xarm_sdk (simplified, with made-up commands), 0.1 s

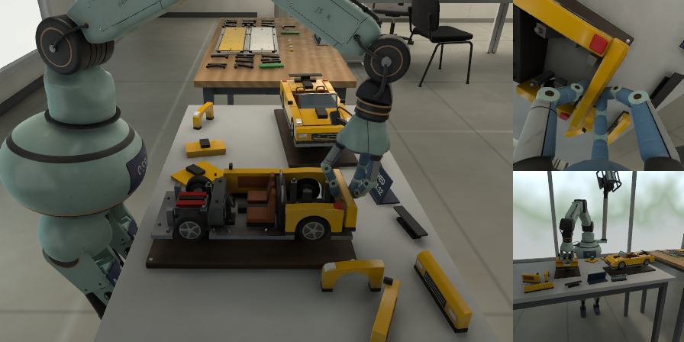R 552 -245 112, -17 -9 -98, 99 -3 -16, 12, tips 0 -24 146, 8 7 142, -3 7 143. Base. Camera 389 -942 550, -2 87 -49, 100 2 0
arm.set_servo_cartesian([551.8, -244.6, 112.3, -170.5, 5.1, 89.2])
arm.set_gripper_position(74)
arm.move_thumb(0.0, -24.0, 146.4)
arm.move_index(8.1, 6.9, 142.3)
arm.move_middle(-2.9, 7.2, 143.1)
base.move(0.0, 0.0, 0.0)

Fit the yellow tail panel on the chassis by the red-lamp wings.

arm.set_servo_cartesian([550.6, -246.0, 101.6, -170.4, 5.0, 89.3])
arm.set_gripper_position(0)
arm.move_thumb(0.0, -6.7, 138.9)
arm.move_index(-2.9, -1.9, 135.2)
arm.move_middle(10.2, -5.9, 133.0)
